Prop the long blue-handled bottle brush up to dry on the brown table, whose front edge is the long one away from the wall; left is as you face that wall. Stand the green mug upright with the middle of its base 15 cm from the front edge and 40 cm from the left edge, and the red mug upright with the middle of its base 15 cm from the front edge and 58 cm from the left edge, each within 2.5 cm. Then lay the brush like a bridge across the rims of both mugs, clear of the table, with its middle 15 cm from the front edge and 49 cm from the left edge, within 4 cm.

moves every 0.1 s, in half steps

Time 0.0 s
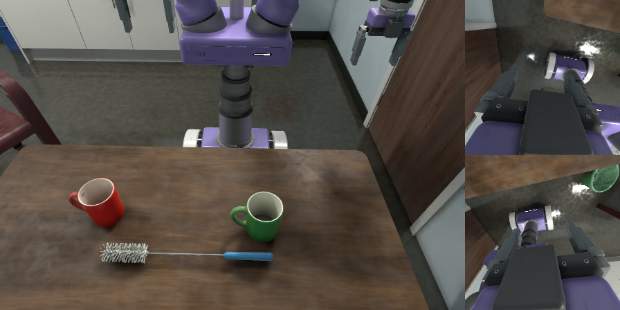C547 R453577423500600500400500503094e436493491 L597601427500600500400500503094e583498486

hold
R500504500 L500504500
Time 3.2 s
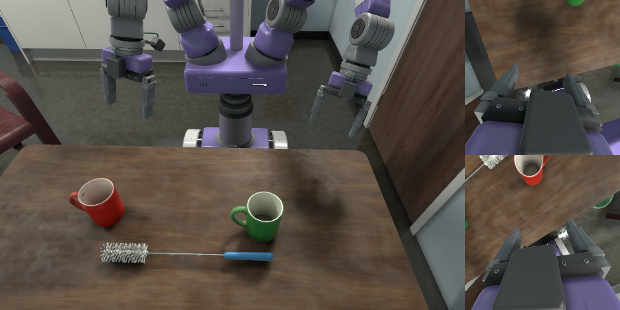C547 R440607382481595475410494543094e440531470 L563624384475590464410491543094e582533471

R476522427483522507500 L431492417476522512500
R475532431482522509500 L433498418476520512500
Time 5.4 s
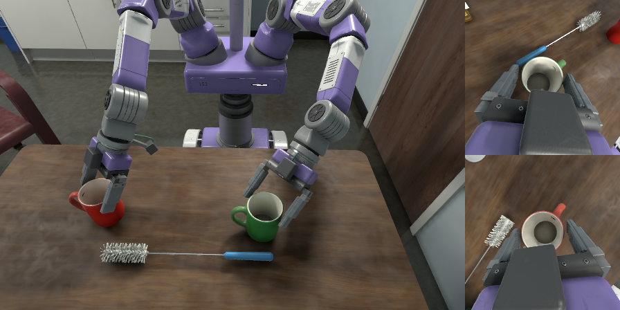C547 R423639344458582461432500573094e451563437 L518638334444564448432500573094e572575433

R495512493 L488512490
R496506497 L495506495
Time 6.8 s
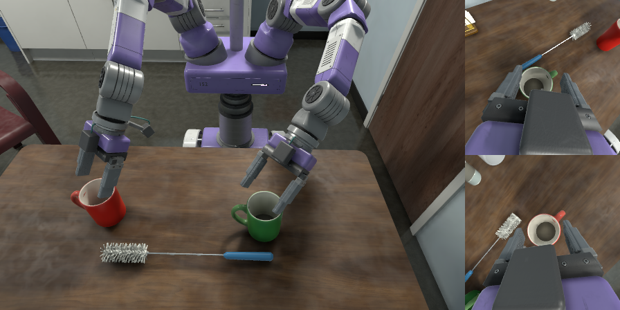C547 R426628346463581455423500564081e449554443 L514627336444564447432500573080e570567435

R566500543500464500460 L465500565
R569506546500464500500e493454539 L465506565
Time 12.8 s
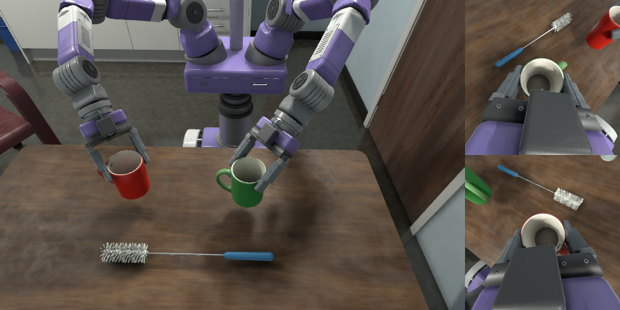C547 R445628356543571444421500438079e405570460 L507627351440564452438500578079e576561440

R570526556 L455526574
R554532543 L466532555
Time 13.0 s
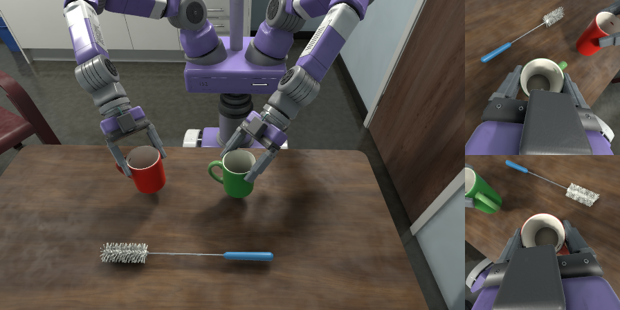C547 R453631362543571444421500438079e406565462 L502631359440564452438500579079e576558441

R534534526 L480534535
R516522511 L491522517
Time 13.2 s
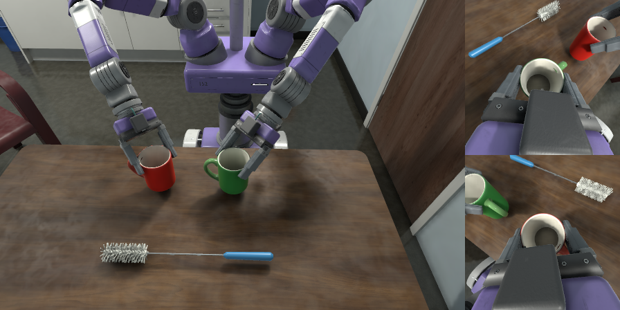C547 R457635365544571444421500438079e407564462 L500634363440564452438500579079e575558441

L497506506
hold
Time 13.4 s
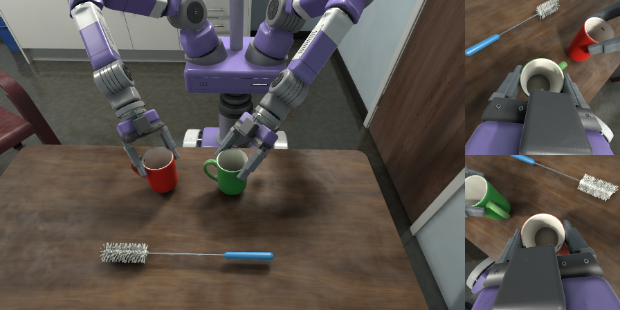C547 R458636365544571445421500438079e407564461 L499636364440564453438500579079e575558441

hold
R500504500 L500510500
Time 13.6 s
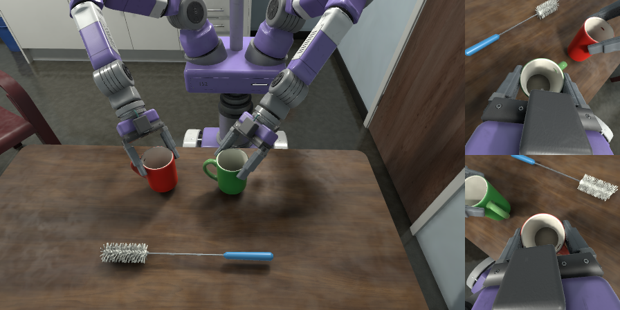C547 R458636365544571445421500438079e407564461 L499635364440564453438500579079e575558441

R500510500 L500520500502500498500
R500512500 L500518500
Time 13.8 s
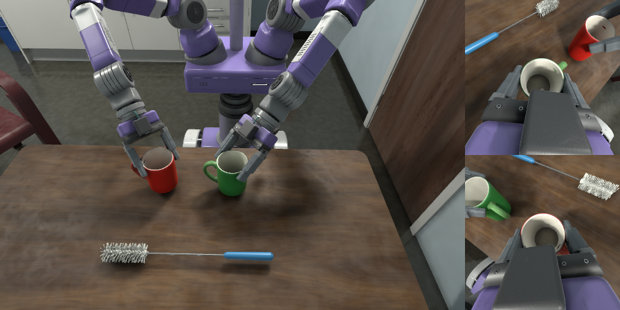C547 R458637365544571445421500438079e407564461 L499638364440565453438500579079e575559440

R500512500 L498508500500500500515
R502508500 L502504500
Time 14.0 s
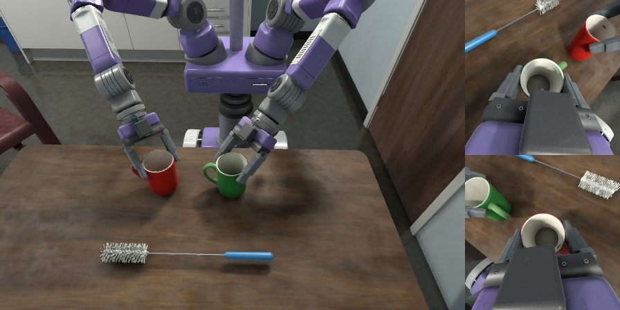C547 R458639365544571445421500438079e407565461 L499639364440565453438500579079e575560440

R502506500500500500515 L502502500
hold
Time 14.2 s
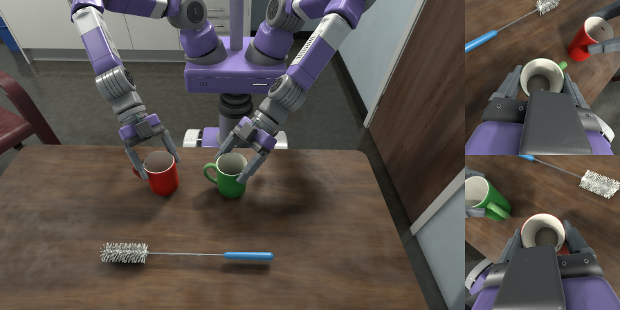C547 R458640365544571445421500438079e407565460 L499639364440565453438500579079e575560440

hold
R500502500
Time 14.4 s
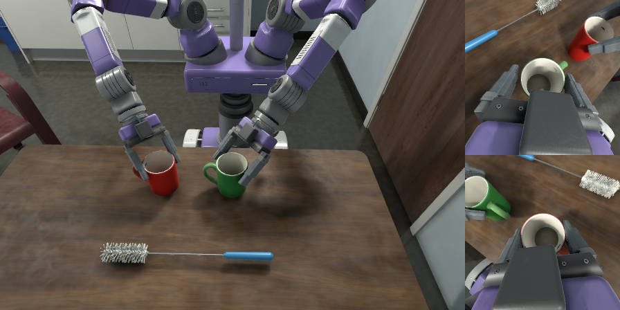C547 R458640365544571445421500438084e407566460 L499639364440565453438500579094e575560440

hold
hold
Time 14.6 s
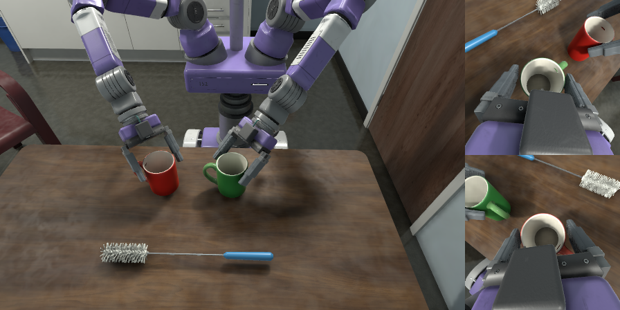C547 R458640365544571445421500438094e407566460 L499639364440565453438500579094e575560440

hold
hold
R489484514 L507492505
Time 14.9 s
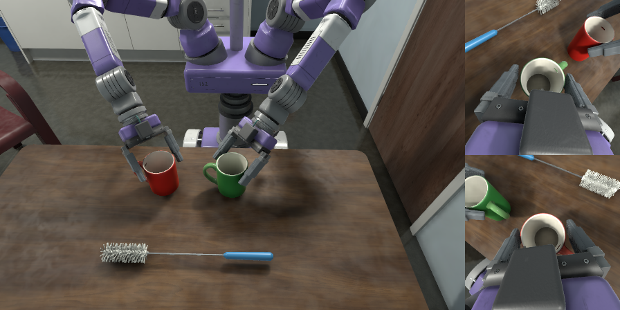C547 R458640366544571445421500438094e407566460 L499639364440565453438500579094e575560440

R477464529498500502500 L514484512
R469448537497498508500 L521476520
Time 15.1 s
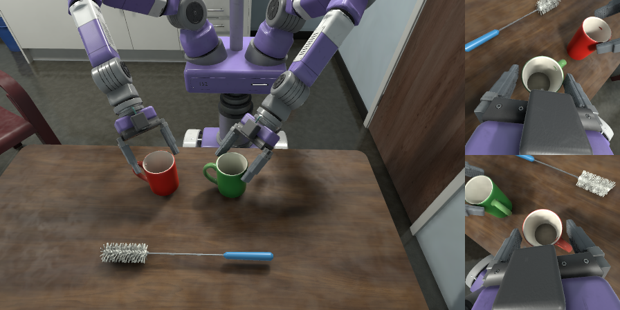C547 R455635369543571444421499438094e405562464 L501637366440565453438500579094e576559441

R470446534496494513460 L527472521
R485452506492490521460 L529470521
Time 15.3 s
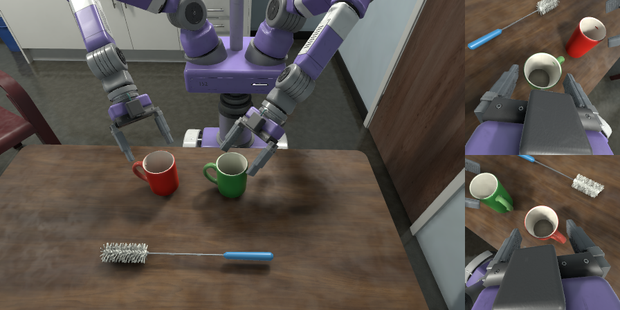C547 R451629372540572444423492436094e405557469 L504634368440565453438500579094e579556444

R500464476489488527460 L529470521
R514480454489488531500 L531470519
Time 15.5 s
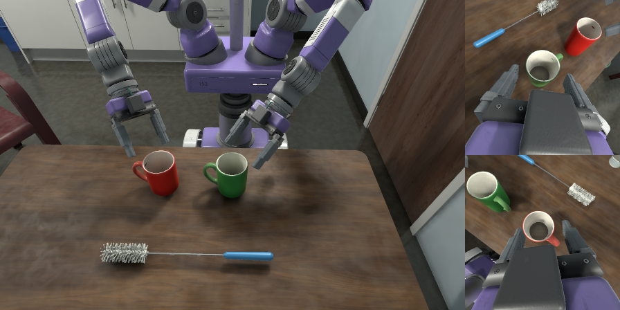C547 R452625368535574442428481433071e408554469 L508630371440565453438500579094e582553447

R521494445487488530460 L531470519
R526498441487486530460 L533472520
